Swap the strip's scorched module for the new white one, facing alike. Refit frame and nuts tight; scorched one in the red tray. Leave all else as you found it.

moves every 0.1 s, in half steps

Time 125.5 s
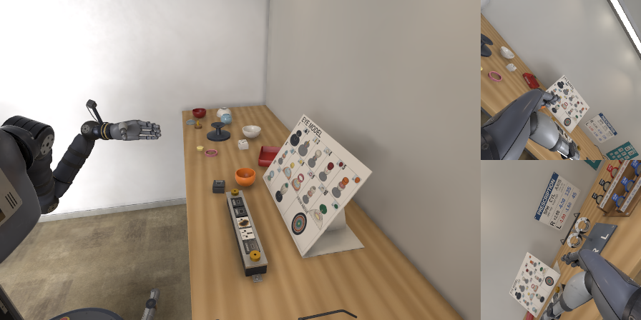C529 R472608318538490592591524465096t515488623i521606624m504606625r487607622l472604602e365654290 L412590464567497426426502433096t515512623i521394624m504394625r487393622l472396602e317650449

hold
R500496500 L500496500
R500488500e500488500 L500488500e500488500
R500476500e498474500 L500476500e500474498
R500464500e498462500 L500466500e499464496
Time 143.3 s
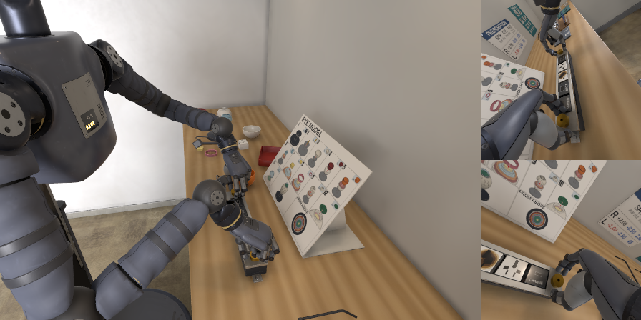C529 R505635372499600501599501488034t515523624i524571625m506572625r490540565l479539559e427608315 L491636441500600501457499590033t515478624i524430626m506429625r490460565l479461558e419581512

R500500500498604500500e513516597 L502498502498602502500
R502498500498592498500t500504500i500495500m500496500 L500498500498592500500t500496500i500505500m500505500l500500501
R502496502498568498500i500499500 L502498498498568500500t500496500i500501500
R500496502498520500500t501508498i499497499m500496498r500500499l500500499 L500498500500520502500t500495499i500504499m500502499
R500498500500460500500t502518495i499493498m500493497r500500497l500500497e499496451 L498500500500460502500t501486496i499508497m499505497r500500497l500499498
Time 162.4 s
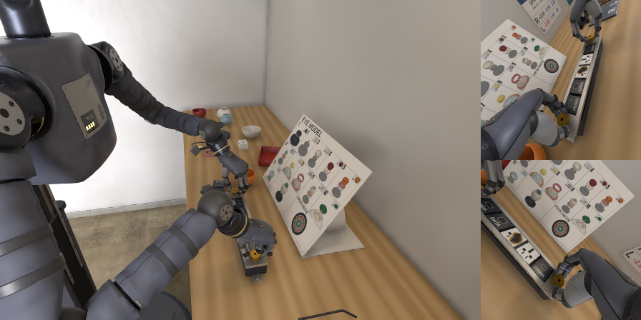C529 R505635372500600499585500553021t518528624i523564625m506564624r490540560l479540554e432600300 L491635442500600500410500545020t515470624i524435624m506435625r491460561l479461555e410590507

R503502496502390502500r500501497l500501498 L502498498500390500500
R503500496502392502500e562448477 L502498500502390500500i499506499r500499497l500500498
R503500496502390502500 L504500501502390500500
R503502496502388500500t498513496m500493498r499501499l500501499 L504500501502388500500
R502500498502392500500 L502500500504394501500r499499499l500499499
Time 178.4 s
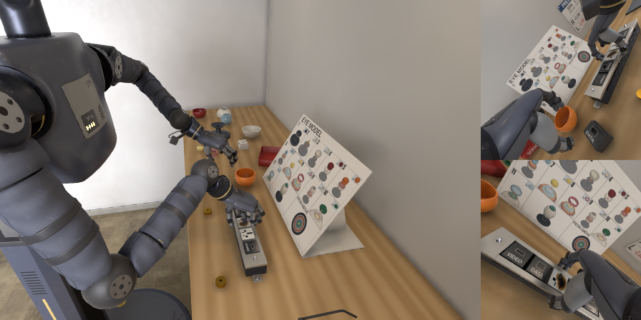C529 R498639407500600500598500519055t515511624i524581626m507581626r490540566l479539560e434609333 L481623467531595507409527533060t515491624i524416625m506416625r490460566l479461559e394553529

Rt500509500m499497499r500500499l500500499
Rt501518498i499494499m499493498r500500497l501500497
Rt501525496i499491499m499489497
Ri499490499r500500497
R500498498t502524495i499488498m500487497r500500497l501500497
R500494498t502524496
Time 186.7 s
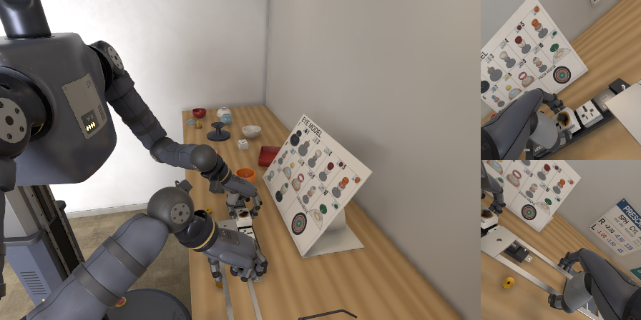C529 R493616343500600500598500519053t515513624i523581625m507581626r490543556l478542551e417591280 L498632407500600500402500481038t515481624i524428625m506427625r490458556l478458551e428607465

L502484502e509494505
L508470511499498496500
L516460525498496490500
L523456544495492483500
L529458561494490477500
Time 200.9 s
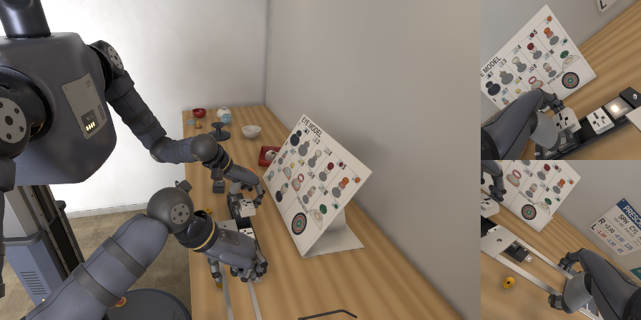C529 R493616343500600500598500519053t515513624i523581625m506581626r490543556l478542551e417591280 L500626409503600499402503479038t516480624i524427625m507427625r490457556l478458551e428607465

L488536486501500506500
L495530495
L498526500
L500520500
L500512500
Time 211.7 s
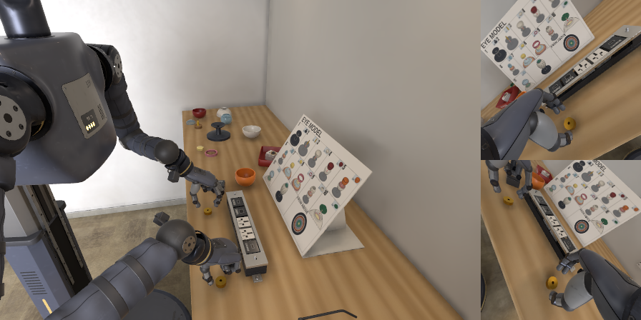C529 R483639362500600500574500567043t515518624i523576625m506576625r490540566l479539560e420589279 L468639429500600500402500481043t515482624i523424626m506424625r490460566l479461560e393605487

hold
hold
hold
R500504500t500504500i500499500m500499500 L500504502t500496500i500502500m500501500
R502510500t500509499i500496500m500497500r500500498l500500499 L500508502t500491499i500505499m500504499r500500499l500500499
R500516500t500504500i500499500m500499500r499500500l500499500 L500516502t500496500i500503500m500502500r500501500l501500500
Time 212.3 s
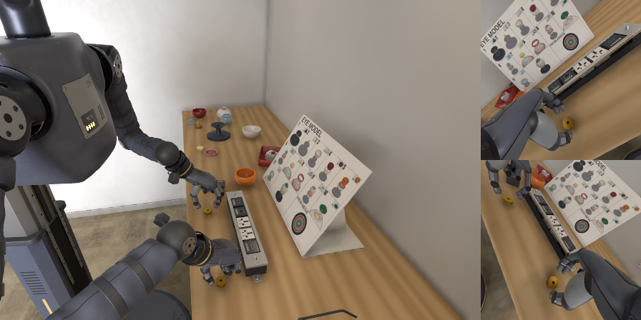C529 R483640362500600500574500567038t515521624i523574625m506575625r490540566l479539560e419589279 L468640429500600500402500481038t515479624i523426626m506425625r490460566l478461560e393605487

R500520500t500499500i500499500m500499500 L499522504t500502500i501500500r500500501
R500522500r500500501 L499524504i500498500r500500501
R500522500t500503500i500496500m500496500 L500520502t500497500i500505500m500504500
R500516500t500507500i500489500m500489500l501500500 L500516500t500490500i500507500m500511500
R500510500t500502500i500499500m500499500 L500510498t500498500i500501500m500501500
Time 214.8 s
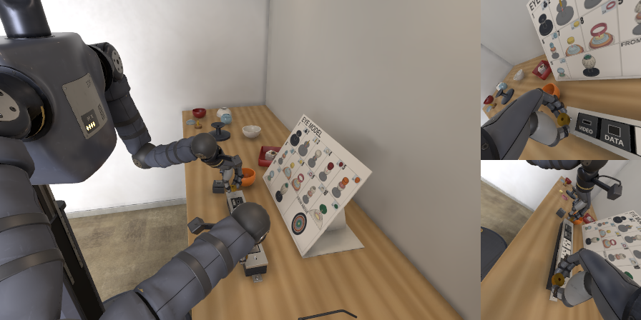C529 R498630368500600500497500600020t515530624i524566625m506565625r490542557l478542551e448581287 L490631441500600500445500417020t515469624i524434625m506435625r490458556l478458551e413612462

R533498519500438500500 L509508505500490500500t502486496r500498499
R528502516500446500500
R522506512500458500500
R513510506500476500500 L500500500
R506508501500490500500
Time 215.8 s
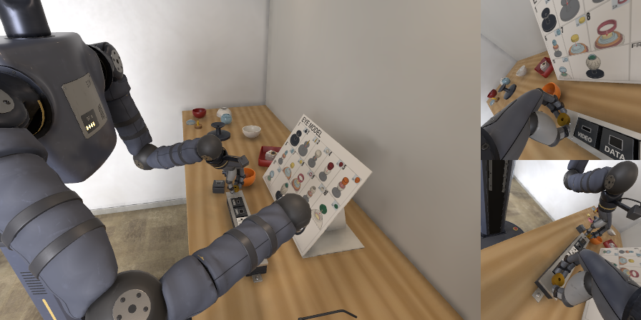C529 R505632372500600500455500589020t515530624i524566625m506565625r490543556l478542551e461580301 L491632442500600500448500414020t515470624i524434625m506435625r490457556l478458550e414612461

hold
hold
R500502500 L498502498
R500504498 L498504498
R500506498 L498506498
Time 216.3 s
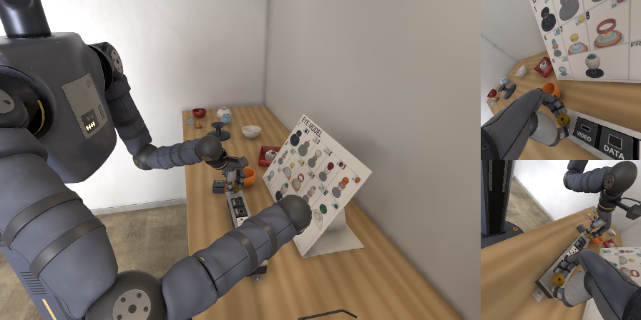C529 R505633372500600500455500589020t515530624i524566625m506565625r490543556l478542551e461580301 L491633441500600500448500414020t516470624i524434625m506435625r490457556l478458550e414612461

R500508498 L498508498
R500510500 L500510500
R500508500 L500508500
R500504500500506500500 L500504500500506500500t500486496i498509498
R500502500500538500500 L500502500500538500500
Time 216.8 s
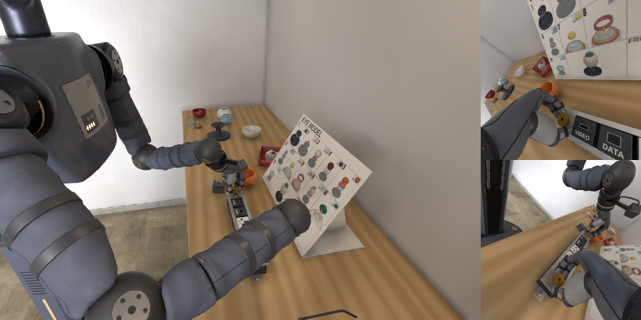C529 R505635372500600500459500591020t515530624i524566625m506565625r490543556l478542551e460581301 L491635441500600500444500417020t515470624i523435625m506435625r490457556l478458550e413612461

R500500498500574500500 L500500500500574500500
R500500498500594498500 L498500500500594500500e471474611
R500500500500600498500e438522456 L498500500500598500500
R502500500500600500500 L500502500498600500500
R502500500500600500500e445534491 L500502500498598500500
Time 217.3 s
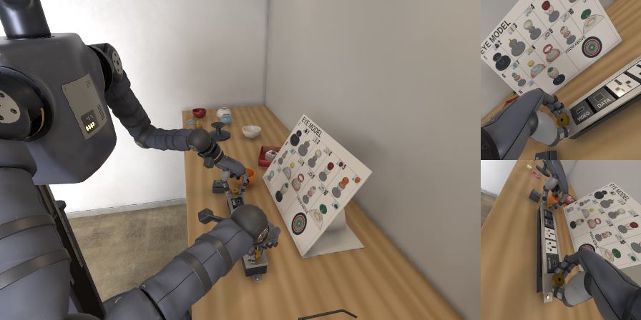C529 R505635372499600500543500590020t515530624i524566625m506565624r490543556l478542551e446586290 L491635441500600501400500490020t514470624i523435625m505435625r490457556l478458550e407604488

R502500500500602498500t500514496 L498500500498600500500
R502500500500606498500 L498500498498606502500
R504500499498608500500 L498502498498606502500
R504500499498602500500 L500500498498600502500
R505500497498596500500 L500500500498594502500e555438535
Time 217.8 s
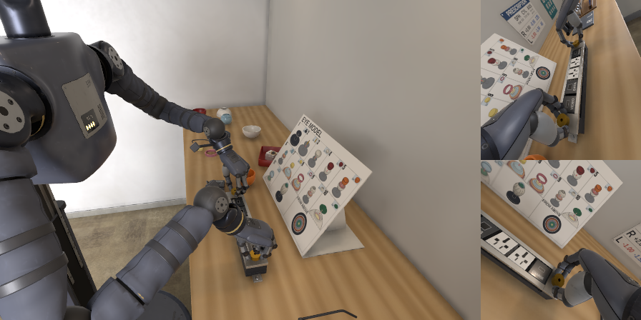C529 R505635372500600501598500517020t514529624i524565625m506564624r490543556l478542551e433601302 L491635441500600501434499575020t514470624i523435625m505435625r490457556l478458550e415583511

R505500497498594500500 L500500498498592502500
R503500496498596500500t501516495i499494498m500495498 L500500498498592500500
R503500496498596500500 L498500498498594500500
R503500496498594500500 L498500498498594502500
R503498496496568501500 L499498496500568502500
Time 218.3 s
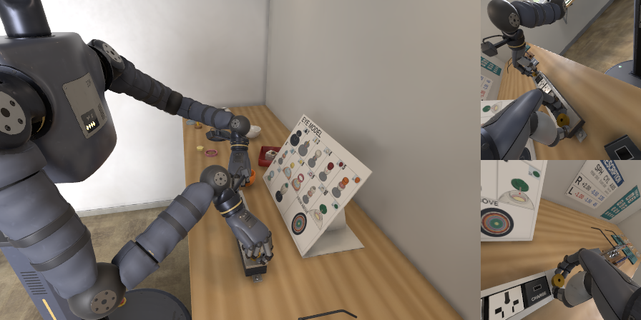C529 R505635372501600501578500437020t514529624i524564625m506564624r490543556l478542551e431610329 L491635442500600500512500599020t514470624i523435625m505435625r490457556l478458550e431578509

R503498496496530501500 L499498496500530500500
Lt503485495m501505498
hold
R501500496t503516495i499496499m500496499 Lt503486496i499507498
R500500498500488502500t501507498i500498499m500498499 L498500498500490500500t501493498i500503499m500502499
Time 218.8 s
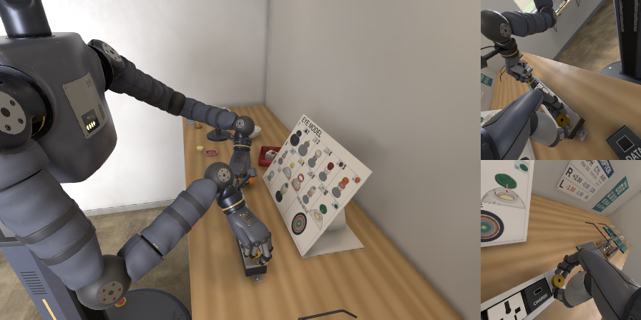C529 R505635372500600500574500433020t514528624i523564625m506564624r490543556l478542551e431610334 L491635441500600500518500598020t514471624i523436625m506435624r490457556l478458550e434578507

R500498498500472502500t500499500i500501500m500501500 L500500500500472500500t499500500i500499500m499500500
R500498498500442500500t499498500i500502500m500502500e500494433 L500500502502442500500t500502500i500498500m499498500
R502500500500410500500t499498500i500503500m500504500 L500500502502410500500t500503500i499497500m500497500
R500502500498392502500t499497500i500504500m500504500 L498500498500394498500t501504500i499496500m500496500e417528513
R498502500500386502500t500497499i500504500m500504500r500499502l500499502 L501498496498390498500t501505500i500495500m500495500r500501502l500501501e401574472
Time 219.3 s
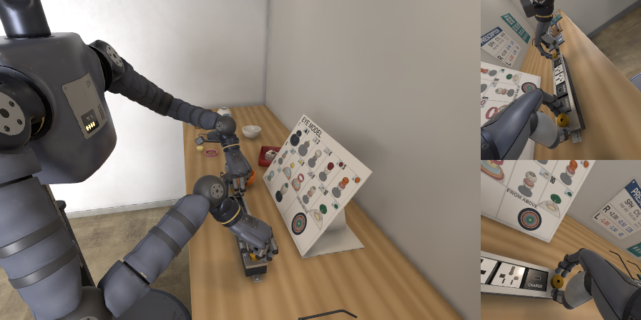C529 R505635372500600499600500496029t514524624i524568625m506568624r490543556l478542551e431607314 L491635441499600500450500587029t514475624i523431626m506431625r490457556l478458550e421580512

R498502500500386502500t501497500i500504501m500504501r500500504l500499503 L500500498500390498500m500497500r500502506l500502505e403598436
R498500500500386502500t501499500r500499504 L502500502502388498500i501498500r500502504l500502504e422594419
R500500500502388502500r500497504l501499505 L502500502502390498500r500503504l500500505
R500500500502392502500i500501500r500497504l501499504 L502498502502394498500r500502504l501501504
R500500500502398500500r500498504l501499504 L502498500502396498500m501500501l501501504
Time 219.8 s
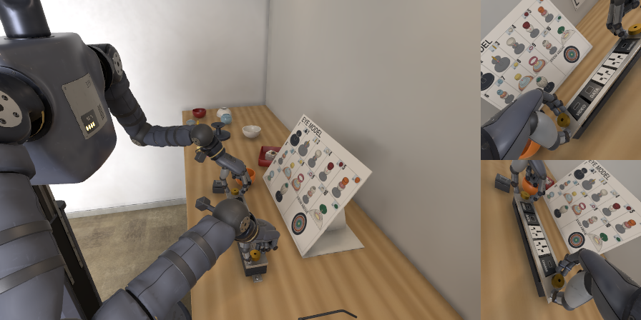C529 R505635372500600499556501583034t514522624i524571626m506571625r490540563l479540557e441590291 L491635442500600499400500504034t514477624i524428626m506428625r490461563l478461557e402603491

R502500498502400502500r500500502e560444489 L502500500502400500500
R502500498502400502500t501505500i500494500m501495500r500501503l500500502 L502500500502400500500t501496501i500506500m501504501r500499503
R502498498502394502500i500494500l500500501 L500500500502396500500m500506500r500499502l500500501e533528390
R500498500502398502500i500494500m500495500 L500500500502398500500t500496500i500506499m500506499e547516406
R502496502502422502500t500503500i500496500m499500500 L500498500502422500500t500497500i500502500m500502500
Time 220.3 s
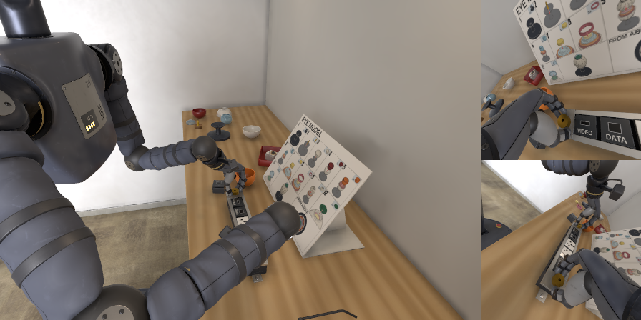C529 R505635372500600500469500595025t515527624i524566626m506566625r490540566l479539560e457581296 L491635442501600499436500423025t515474625i524434625m506434625r490460566l478461560e406613461

R500498502502462500500t500503500i500499499m500501500 L500500498502462502500t500494498i500503499m500502499
R500498500500522500500t500499500i500498499m500499500 L498500500502524502500t501488497i499505499m500505498r500500497l501499498
R498500498500572500500t500505499i499496499m500496499r500500499l500500499 L498498500502572500500t502482495i499508498m499508497
R498500500500596500500t500506499i499494499m500495499r500500497l501500497 L498498502500596500500r500500497l501500497
R500500500500600500500t501508498i499494499m500495498e439522460 L500498502500602500500i499508498r500500497l501500498
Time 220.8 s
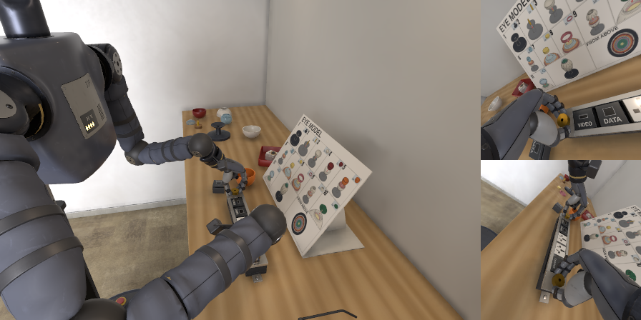C529 R505635372500600499512501599022t514528624i524565625m506566625r490540564l479539558e452582292 L491635442500600500410500457020t516471624i524436625m506436625r490460563l479461557e404612469

R502500500500600500500t501509498i499494499m500494498r500500497 L500498502500602500500t500484496r500500497l500500498
R502500500500600498500t502511497i499493498m500494498r500500497l501500498 L500498502498600500500r500500497l500500498
R502498500500602498500t502512497i499492498m500494498l500500498e449550516 L500498502498602500500t499485495r500500497l500500498
R502498500500604498500t502514496m500493498r500500497l500500498 L500500502498606500500
R502500500500606498500r500500497l500500498 L500498502498606500500t498485495r500499497l500499498
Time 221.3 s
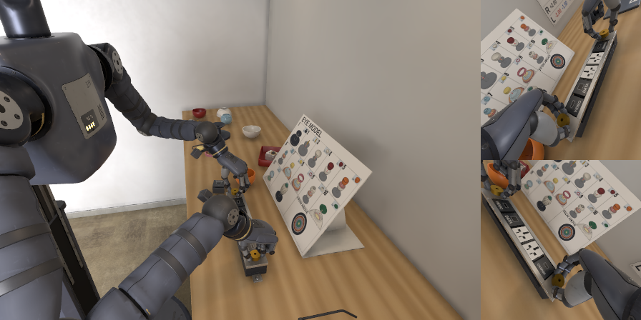C529 R505635372500600501587500549020t515529624i524564625m506564625r490540560l479539555e438593293 L491635442500600501413500548020t516470624i524436625m506436625r490460559l479460554e406596500

R502498500498604500500t502516495i498491497m499492497l500501498 L500498502498604500500e553432563
R502498498498604500500t502517495r500501497l500501498 L500498502498604500500
R502500498498606500500 L502498502498604500500i499509497m500508497r499499499l500499498
R502498498498606500500 L502498502500604500500
R502498498498602500500r499501499l500501499e508522615 L502498502500602500500
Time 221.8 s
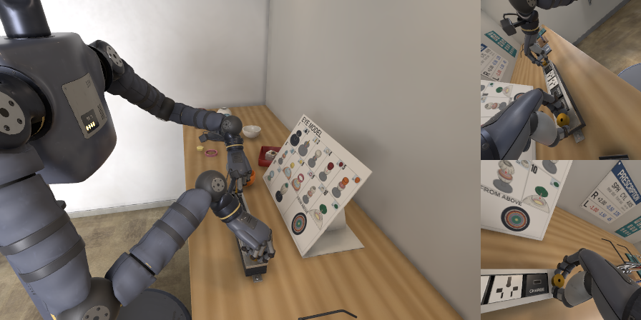C529 R505635372500600501590501456020t515529624i524563625m505563625r490541557l479540552e432608320 L491635442500600501489499599020t514470624i524436625m506435625r490458557l478459551e423584508

R500498500498576500500t501510498i499495499m500496499r500501499 L500498500498580502500t500491498i499505499m500505499
R500498500498524500500t500502500i500499500m500499500r500500501l500500501 L500498500498528502500t500499500i500501500m500501500l500500501
R500498498498470500500t500499500i500501500m500501500r500499501l500499501 L500498500500472500500t500501500i500499500m500499500
R500500498498424500500t501498500i500503500m500503500 L498500500502426500500t500502500i500497500m500497500
R500500500500398500500t500498500i500504500m500504500e502474385 L498500500500400500500t500503500i500496500m500497500e424512521
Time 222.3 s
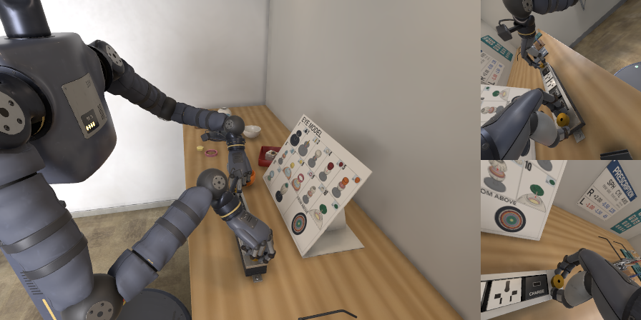C529 R505635372500600500595500468025t515525625i524565625m505565625r490541558l478540553e432608322 L491635442499600500476499597025t514472624i524433625m506432626r490458557l478459552e425584508

R500500500500390502500t500496499i500507500m500506500r500500501l501500501 L500498498500394498500t501505500i499495500m500496500r501501501l501501501e415536497
R500500500500390502500r500499503l501499502 L500498498500394498500t501505500m500496500r501501504l501501503e421550474
R498502500502388500500t500497500m501504500r500500506l501498503 L500500498500392500500m501498500l500500503
R498500502502388500500t500499500r500500505l501498503 L500500498500390500500r500501506l500501503
R498498500502394500500r500500504l501499503 L500500498500394498500
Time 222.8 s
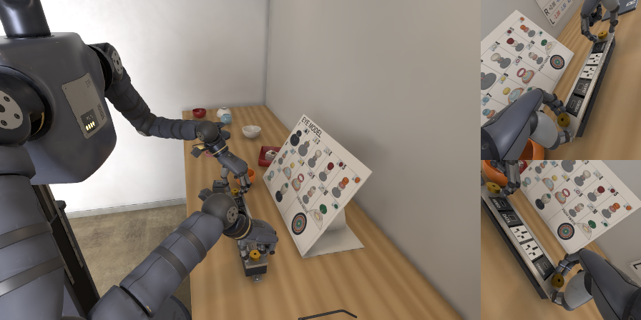C529 R505635372500600498577501563035t515521624i524571625m506571625r490540563l479538556e438594294 L491635442500600499405500532034t515477624i524429625m506429626r491460562l478460555e406597500

R500498500504400503500t500501500l500500502 L500500498502400498500r499500504l500500502
R500500500504402503500r500500502 L500500500502404500500r500500502l500500502
R500498500502404500500l500500501 L500500500502406502500r500500502
R500498500502404500500t500505500i499495500m500495500l500501502 L500502500502404502500t500496500i500505500m500506500l501501503
R500500500502398502500 L498502498502398502500e539526395
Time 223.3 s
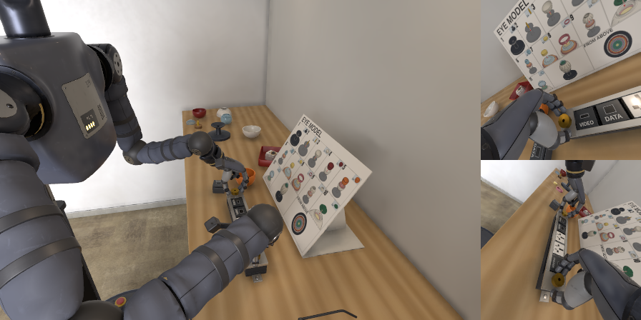C529 R505635372500600499498501600030t515524624i524569625m506569625r490540566l479539559e452581291 L491635442500600499416500446029t515476624i524431626m507432626r490460566l478461559e402612470

R500498502502406502500i500495500m500495500 L499502496502406502500t500496500i500505500m500506500
R502498502502430502500t500504500i500496500m500495500 L503500496502430500500t500497500i500505500e539506431
R500498502502476500500i500500499 L500500498502476500500t501498500i500501500m500501500
R500500500500536500500t500499500i500499500m499500500 L498500498502536502500t501493498i500502499m500503498r500499498l500500498
R498500500498578500500t500505499i499496499m500498499r500500499l500500499 L496500499500578502500t502487496i499504498m499506497r500500497
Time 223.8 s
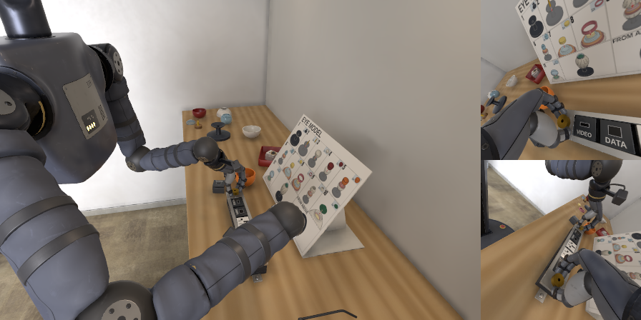C529 R505635372500600500479500598024t515527624i524567625m506566625r490540566l479539560e458580297 L492635442500600500429500430022t516473624i524436625m506436625r490460565l479461559e407613460

R498500500500594500500t501512497i499492499m500495498r500500497l501500497 L498500500500594502500t501484496i499506498m499507497r500500497l501500497
R500500500500598498500t502516496i499491498m500492497 L500498500500598500500t499486496r500500497
R502500500500596498500r500500497l501501497e447524474 L500498500500598500500t498486496i499507498m500507497r500500497l501499497
R500500500500594498500t503516495i499491497m499491496r500500497l501500498 L498500502498596500500i499507498r500500497
R500500500500598500500m500491497l500500498 L500498502498598502500t498486496i499508498m500508497r500500497l500500498
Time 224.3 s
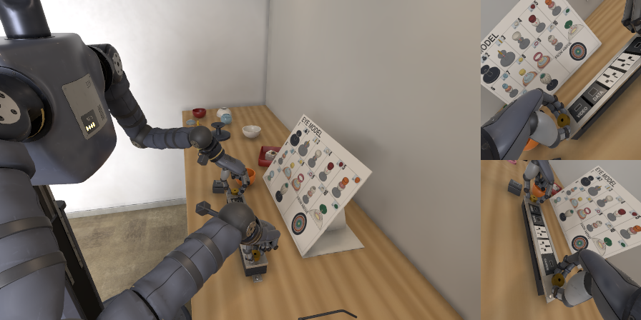C529 R505635372500600500562500578020t515529624i525564625m506564625r490540561l479540556e445585288 L491635442500600500401500511020t516471623i523436625m506436625r490460561l479460555e403604489

R502498500500604500500r500500497l500500498 L500498502498604502500r500500497l500500498
R502498500500606498500i498491498l500500498 L498498502498606500500
R502498500498604498500r500501497l500501498 L498498502498604500500r500499498l500499498e551430563
R502498500498604500500 L500498502498604500500
R502498500498606500500 L499500504498606502500
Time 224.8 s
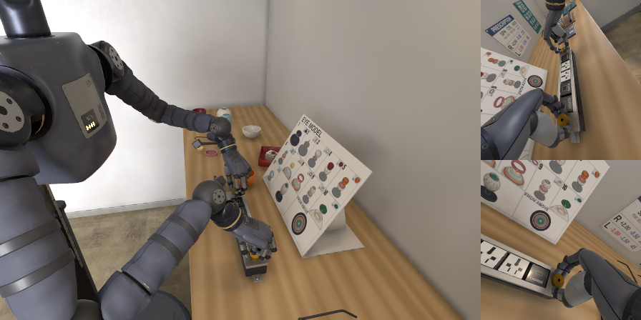C529 R505635372500600501600500493020t515528624i524563625m507563625r491541558l479541553e435601305 L491635441500600501453500588020t515471623i524436625m506436625r491459557l479459552e415586509

R502498500498606500500t503517495m499493497r499501499l500501498 L499498504498606502500r499499499l500499499
R502498500498602500500 L500498502498602500500
R500498500498584500500 L500498502498584500500
R500498500498544500500t503518495i498493498m500494498r500501499 L500498502500546500500r500499499
R500498500498514502500 L500498500500516500500
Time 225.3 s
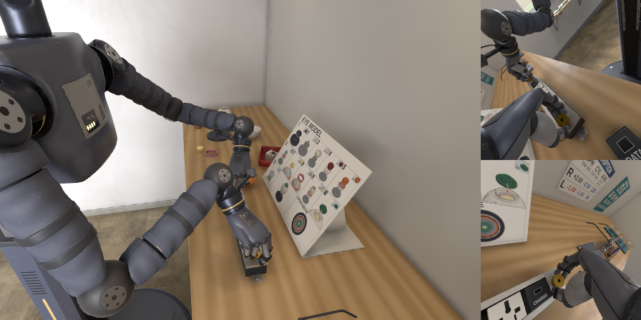C529 R505635372501600501574500432020t514528624i524563625m506563625r490542556l478541551e435608329 L491635442501600500518500598020t515471623i524436625m506436625r490458556l478458551e431583505

hold
Rt503516496r500501499
R502498500498492500500t502510498i499495499m500496499r500501500 L500498502500494502500t500492498i499505499m500506498
R500500500500478500500t500502500i500499500m500499500r500499500 L500498502500480500500t500499500i500501500m500501500
R500500500500456500500t500499500i500501500m500501500r500499500 L500498502502458500500t500501500i500499500m500499500
